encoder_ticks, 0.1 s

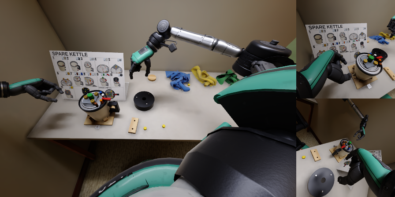R joints 76 68 -72 96 121 -69 -62, 464 -234 234, 1 11 -99, 12 99 11, 44, tips 15 6 124, 15 87 126, 7 44 74, -10 40 66, -22 39 60. L joints 75 43 -77 64 127 -59 -18, 573 140 191, -37 -53 -77, -82 57 -1, 20, tips 15 -22 125, 15 -71 125, 6 -43 74, -10 -40 66, -21 -39 60. Torso joints 316. Base. Head -32 48. Camera 91 -42 566, 52 -35 -78, -53 -85 3
2910,2824,1231,3143,3426,1259,1339,44,15,6,124,15,87,126,7,44,74,-10,40,66,-22,39,60,2896,2538,1174,2781,3493,1376,1846,20,15,-22,125,15,-71,125,6,-43,74,-10,-40,66,-21,-39,60,316,0,0,2048,1684,2595

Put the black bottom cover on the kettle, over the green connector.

2868,2831,1245,3046,3479,1172,1171,44,15,6,124,15,86,126,7,44,74,-10,39,66,-21,39,59,2896,2537,1174,2779,3493,1376,1846,20,15,-23,125,15,-71,125,6,-44,74,-10,-40,65,-22,-39,60,316,0,0,2048,1684,2595
